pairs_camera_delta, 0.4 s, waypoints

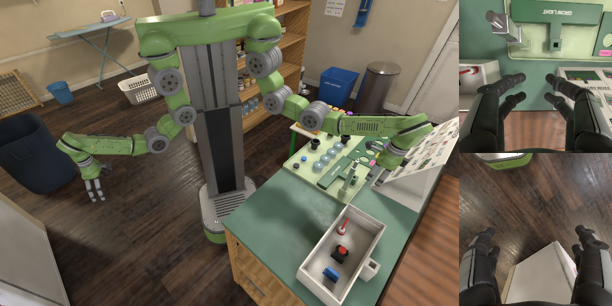R -568 148 990, 8 72 69, 12 67 -73, 126, tips 18 -74 147, 18 74 147, -18 74 147, -18 -74 147. L 570 92 850, 5 67 74, 73 -53 44, 31, tips 18 23 147, 18 -24 147, -18 -24 146, -18 24 146. Base. Camera 853, -8 -72 -69

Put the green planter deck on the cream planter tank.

R: position x=-1 y=+1 z=+0 rotation rx=+0.1 ry=+0.1 rz=-0.1 middle middle_x=+0 middle_y=+0 middle_z=+0 ring ring_x=+0 ring_y=+0 ring_z=+0 | L: position x=-1 y=+0 z=-1 rotation rx=+0.1 ry=+0.1 rz=-0.1 grip=-1 thumb thumb_x=+0 thumb_y=+0 thumb_z=+0 index index_x=+0 index_y=+0 index_z=+0 middle middle_x=+0 middle_y=+0 middle_z=+0 ring ring_x=+0 ring_y=+0 ring_z=+0 | base forward=-30 left=+49 turn_left=+0.2
